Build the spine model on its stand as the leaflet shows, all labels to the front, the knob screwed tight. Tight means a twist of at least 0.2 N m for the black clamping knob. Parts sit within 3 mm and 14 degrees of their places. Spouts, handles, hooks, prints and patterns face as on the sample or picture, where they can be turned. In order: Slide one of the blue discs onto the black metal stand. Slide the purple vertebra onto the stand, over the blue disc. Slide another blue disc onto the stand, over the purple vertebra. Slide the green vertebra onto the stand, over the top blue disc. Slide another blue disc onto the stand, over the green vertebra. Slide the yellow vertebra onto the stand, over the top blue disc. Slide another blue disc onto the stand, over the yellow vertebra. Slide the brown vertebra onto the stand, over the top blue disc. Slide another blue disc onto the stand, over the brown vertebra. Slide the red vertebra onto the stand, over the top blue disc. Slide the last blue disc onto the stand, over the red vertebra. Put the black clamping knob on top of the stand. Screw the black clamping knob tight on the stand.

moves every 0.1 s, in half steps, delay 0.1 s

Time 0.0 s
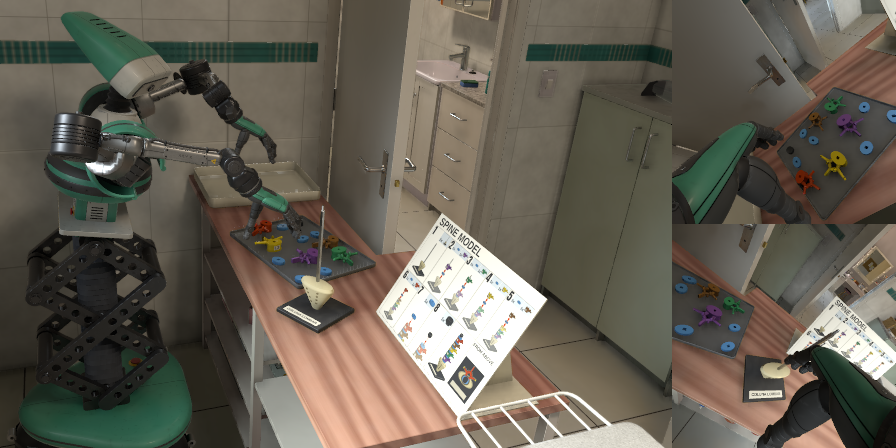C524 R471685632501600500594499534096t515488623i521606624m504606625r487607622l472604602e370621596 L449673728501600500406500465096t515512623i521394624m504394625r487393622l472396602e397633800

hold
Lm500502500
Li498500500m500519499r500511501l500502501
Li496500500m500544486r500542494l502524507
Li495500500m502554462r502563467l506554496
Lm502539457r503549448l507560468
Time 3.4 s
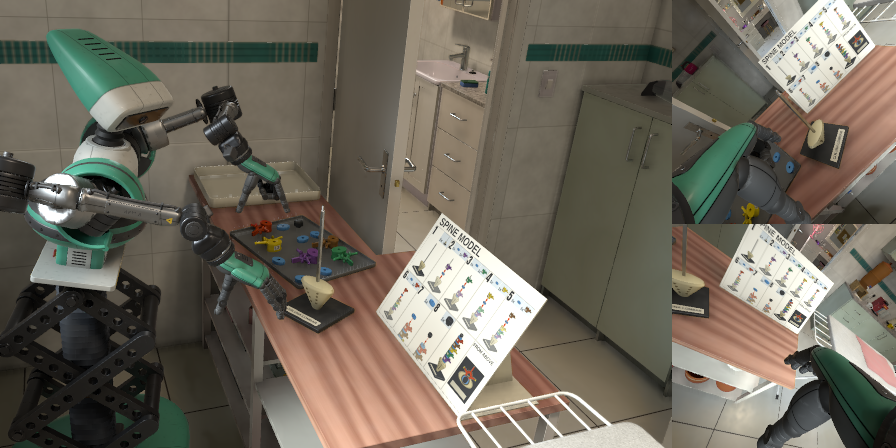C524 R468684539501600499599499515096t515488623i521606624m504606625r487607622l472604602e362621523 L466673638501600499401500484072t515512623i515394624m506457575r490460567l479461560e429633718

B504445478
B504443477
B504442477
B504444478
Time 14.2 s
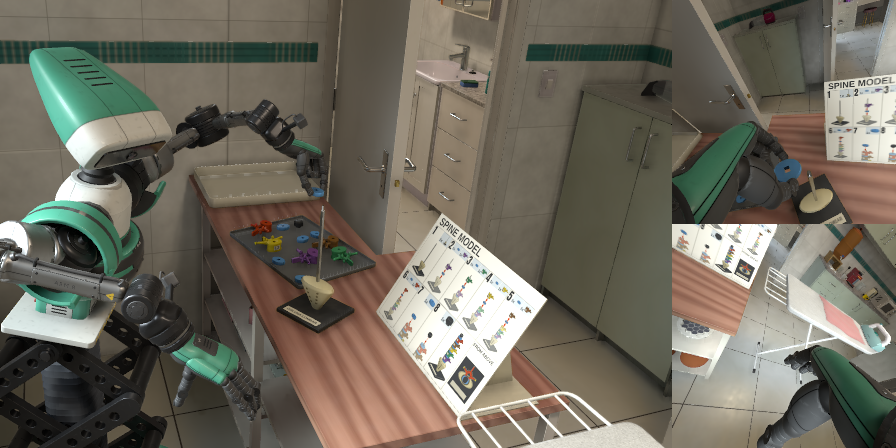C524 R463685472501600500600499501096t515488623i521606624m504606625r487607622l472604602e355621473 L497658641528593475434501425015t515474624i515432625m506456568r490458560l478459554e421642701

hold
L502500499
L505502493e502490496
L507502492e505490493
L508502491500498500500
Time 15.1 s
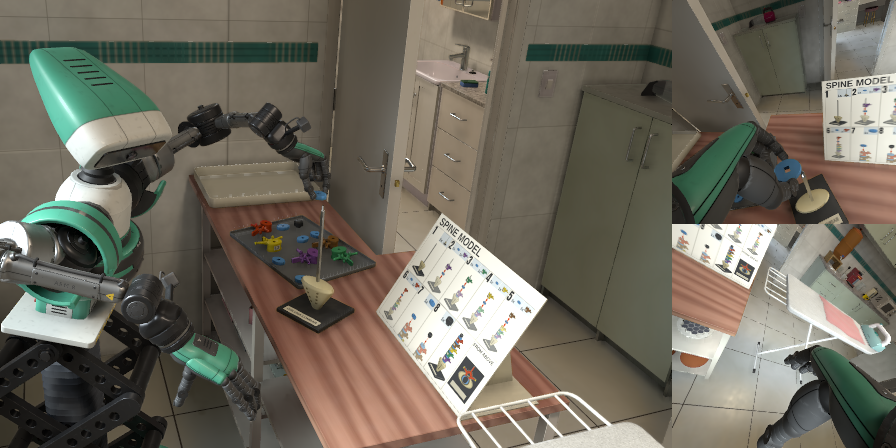C524 R463685472501600500600499501096t515488623i521606624m504606625r487607622l472604602e355621473 L499659639528593475434500425015t515474624i515432625m506456568r490458560l478459554e423640700

L507504489
L508504491
L508504491500498500500
L507504492
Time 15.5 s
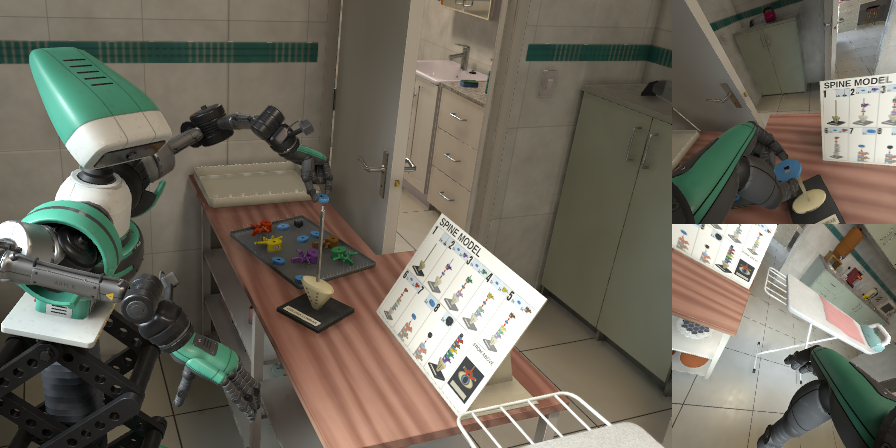C524 R463685472501600500600499501096t515488623i521606624m504606625r487607622l472604602e355621473 L500660637528593476435500424015t515474624i515432625m506456568r490458560l478459554e425640698

L505504493
L503508495
L502510496
L500510497
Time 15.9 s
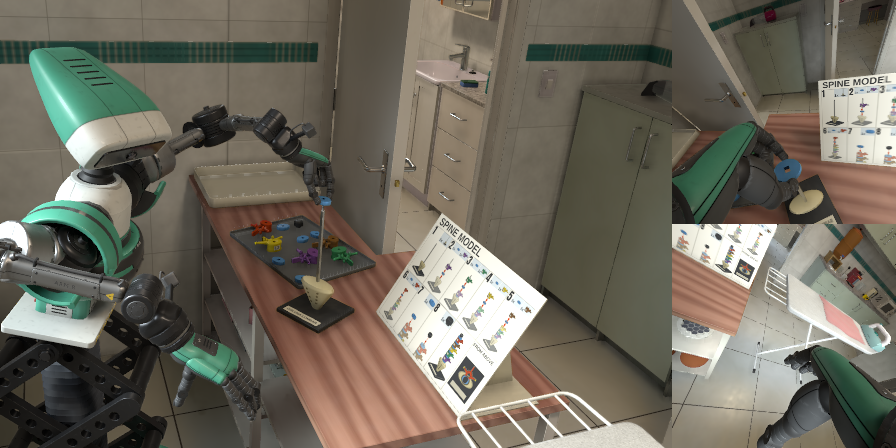C524 R463685472501600500600499501096t515488623i521606624m504606625r487607622l472604602e355621473 L501661636529593476435500424015t515474624i515432625m506456568r490458560l478459554e426640697

L500510500
L500512500500498500500
L500512500
L500512500
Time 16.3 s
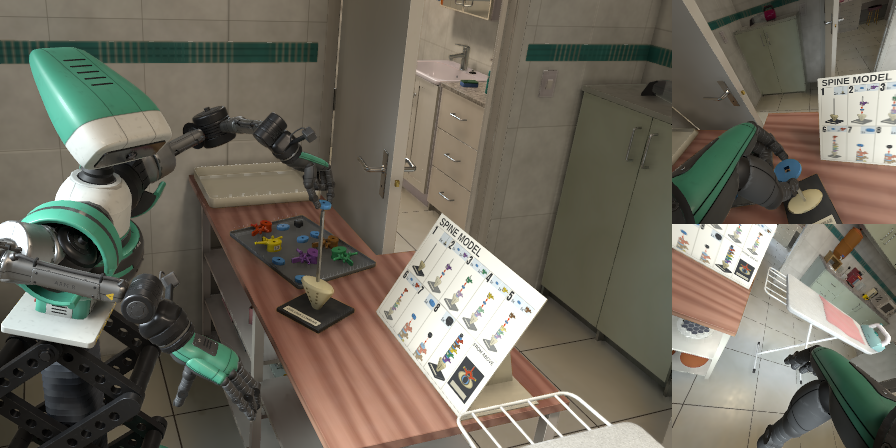C524 R463685472501600500600499501096t515488623i521606624m504606625r487607622l472604602e355621473 L502663635529593476436500423015t515474624i515432625m506456568r490458560l478459554e426641697

L498512501
L498512501
L500512500
L500512500
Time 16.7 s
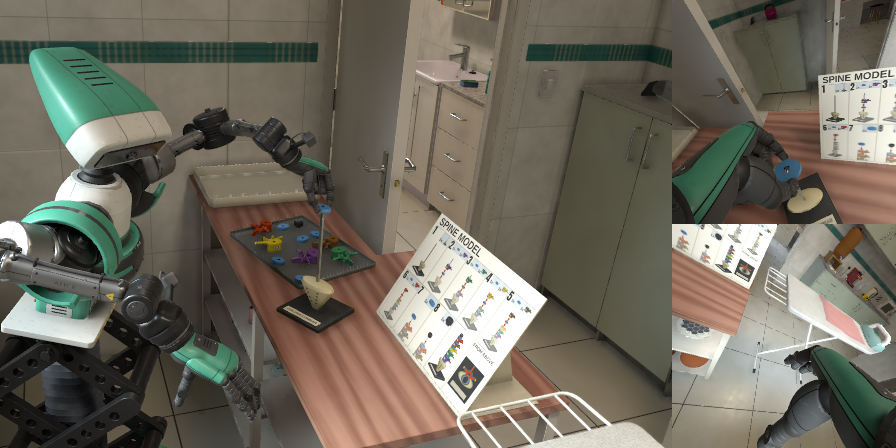C524 R463685472501600500600499501096t515488623i521606624m504606625r487607622l472604602e355621473 L501666636529593476436500423015t515474624i515432625m506456568r490458560l478459554e426642697

L500508500
hold
hold
L500516500
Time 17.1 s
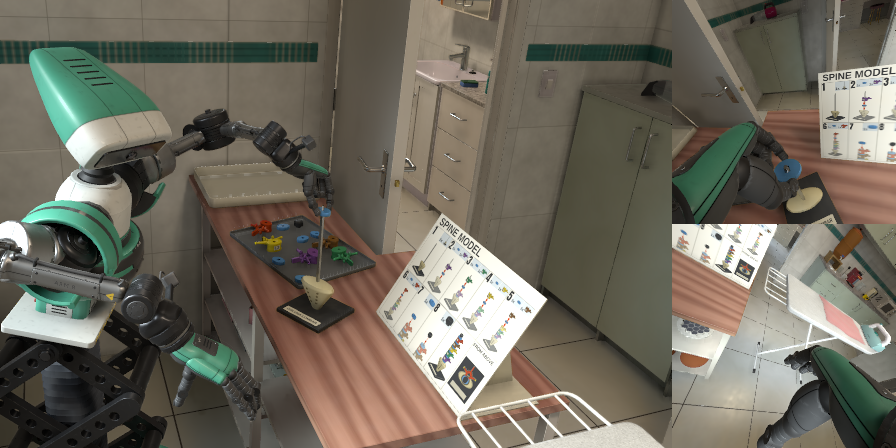C524 R463685472501600500600499501096t515488623i521606624m504606625r487607622l472604602e355621473 L502668636529593476436500423015t515474624i515432625m506456568r490458560l478459554e426643697

L500538500t501496500r500500501
L500564500
L498580501e493524511
L498592501e493528511
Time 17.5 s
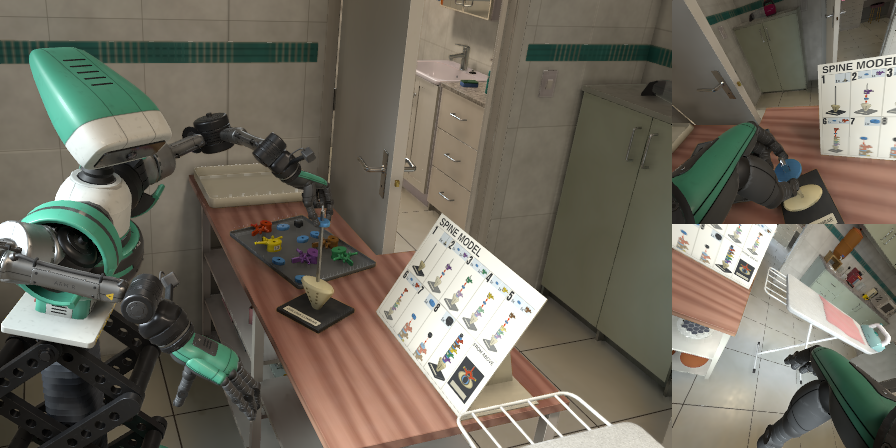C524 R463685472501600500600499501096t515488623i521606624m504606625r487607622l472604602e355621473 L502677635529593476436500423016t516475625i515432625m506456568r490458561l479460554e426646698

L498594501e495528509
L499594498
L500594500
L500590500
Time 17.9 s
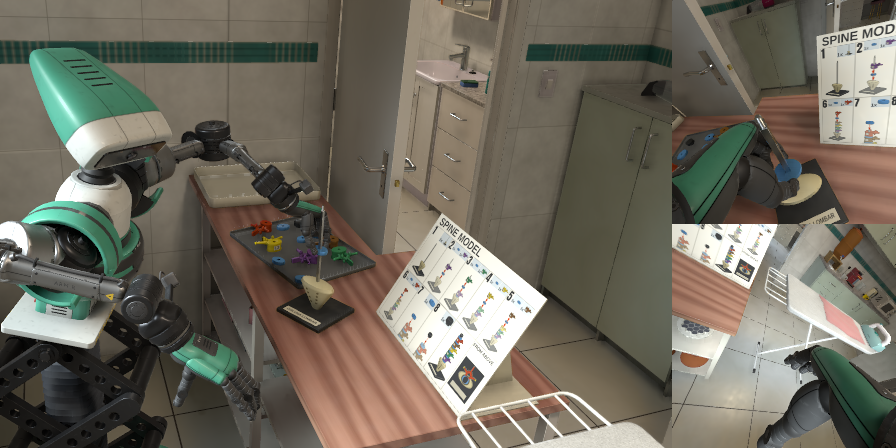C524 R462685472501600500600499501096t515488623i521606624m504606625r487607622l472604602e355621473 L502696635529593476436500423016t516475625i515432625m506456568r490458561l479460554e426651700

L498584501
L497564500
L500542500e502508499
L500520500
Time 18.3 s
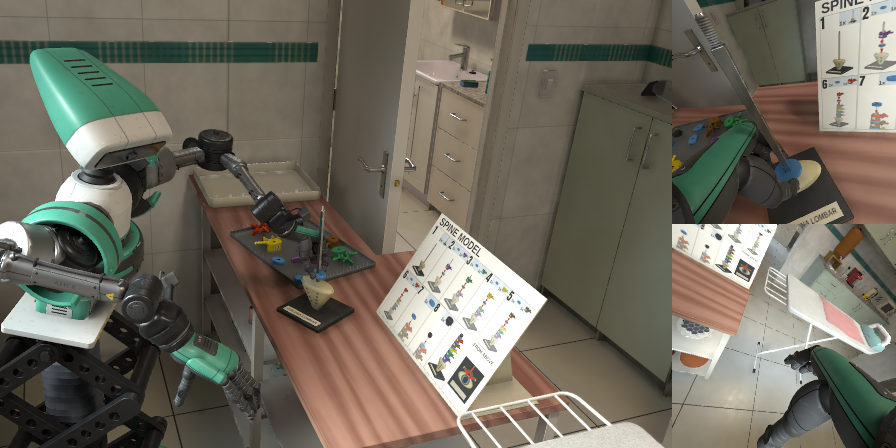C524 R463685472501600500600499501096t515488623i521606624m504606625r487607622l472604602e355621473 L502712635529593476436500423016t516475625i515432625m506456568r490458561l479460554e426658699

hold
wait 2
L500500500
L500504500
L500508500
